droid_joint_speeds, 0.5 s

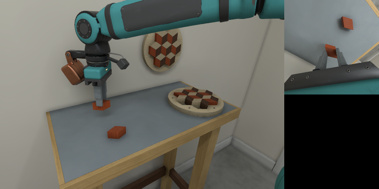R joints -48 -1 103 0 77 -18, 455 436 82, 0 1 -100, -91 42 1, 29. Camera -51 461 342, 85 -28 -44, -30 -95 2

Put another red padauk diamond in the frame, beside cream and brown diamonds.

[0.34, -0.25, 0.25, 0.00, 0.01, 0.31, 0.79]
